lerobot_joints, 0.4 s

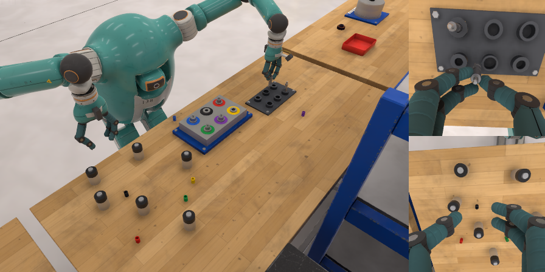R joints 140 106 -91 116 116 -104 -51, 379 -366 1070, -1 0 -100, -3 100 0, 40, tips 0 -29 146, 12 28 146, -12 28 146. L joints 112 103 -87 112 -75 85 -56, 433 398 945, 0 0 -100, 3 -100 0, 3, tips 0 11 144, 12 -13 147, -12 -5 144. Torso joints 408. Base. Camera 1052 -603 1700, -52 50 -70, 71 71 -2
{"right_j1.pos": 139.9, "right_j2.pos": 106.3, "right_j3.pos": -91.3, "right_j4.pos": 116.2, "right_j5.pos": 115.8, "right_j6.pos": -103.6, "right_j7.pos": -51.2, "right_grip.pos": 31, "right_thumb_x.pos": 0.0, "right_thumb_y.pos": -29.2, "right_thumb_z.pos": 145.6, "right_index_x.pos": 11.5, "right_index_y.pos": 27.5, "right_index_z.pos": 146.4, "right_middle_x.pos": -11.5, "right_middle_y.pos": 27.5, "right_middle_z.pos": 146.4, "left_j1.pos": 112.4, "left_j2.pos": 103.0, "left_j3.pos": -86.6, "left_j4.pos": 111.9, "left_j5.pos": -75.4, "left_j6.pos": 84.8, "left_j7.pos": -55.7, "left_grip.pos": 2, "left_thumb_x.pos": 0.0, "left_thumb_y.pos": 10.9, "left_thumb_z.pos": 144.4, "left_index_x.pos": 11.5, "left_index_y.pos": -12.8, "left_index_z.pos": 146.9, "left_middle_x.pos": -11.5, "left_middle_y.pos": -4.8, "left_middle_z.pos": 143.8, "t1.pos": 408.1, "forward.pos": 0.0, "left.pos": 0.0, "turn_left.pos": 0.0}

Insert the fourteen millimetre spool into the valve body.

{"right_j1.pos": 139.8, "right_j2.pos": 106.3, "right_j3.pos": -91.4, "right_j4.pos": 116.2, "right_j5.pos": 115.7, "right_j6.pos": -103.4, "right_j7.pos": -51.3, "right_grip.pos": 31, "right_thumb_x.pos": 0.0, "right_thumb_y.pos": -29.2, "right_thumb_z.pos": 145.6, "right_index_x.pos": 11.5, "right_index_y.pos": 27.7, "right_index_z.pos": 146.3, "right_middle_x.pos": -11.5, "right_middle_y.pos": 27.7, "right_middle_z.pos": 146.3, "left_j1.pos": 116.9, "left_j2.pos": 92.3, "left_j3.pos": -83.6, "left_j4.pos": 117.2, "left_j5.pos": -73.7, "left_j6.pos": 87.3, "left_j7.pos": -38.4, "left_grip.pos": 0, "left_thumb_x.pos": 0.0, "left_thumb_y.pos": 5.5, "left_thumb_z.pos": 142.0, "left_index_x.pos": 11.5, "left_index_y.pos": -1.8, "left_index_z.pos": 142.8, "left_middle_x.pos": -11.5, "left_middle_y.pos": -4.6, "left_middle_z.pos": 143.3, "t1.pos": 408.5, "forward.pos": 0.0, "left.pos": 0.2, "turn_left.pos": 0.0}
